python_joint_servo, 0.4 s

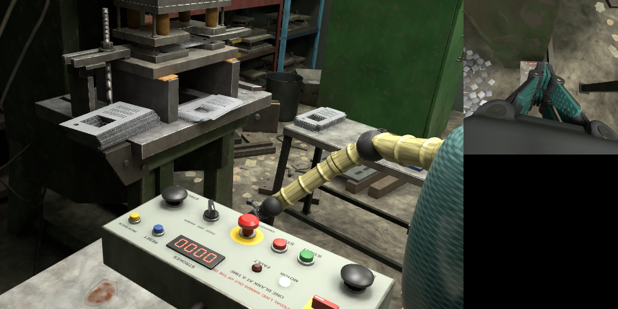R joints 71 40 58 61 26 26 101, 939 -482 203, 65 -19 -73, -28 -96 0, 0. Torso joints 322. Base. Camera 71 1078 1371, 48 -77 -42, -83 -55 6
arm.servo_j([1.239, 0.692, 1.005, 1.061, 0.459, 0.449, 1.770])
arm.gripper.move(0.000)
torso.move(0.322)
base.move(0.000, 0.000, 0.000)

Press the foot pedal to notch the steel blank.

arm.servo_j([1.121, 0.583, 1.026, 0.820, 0.445, 0.341, 1.793])
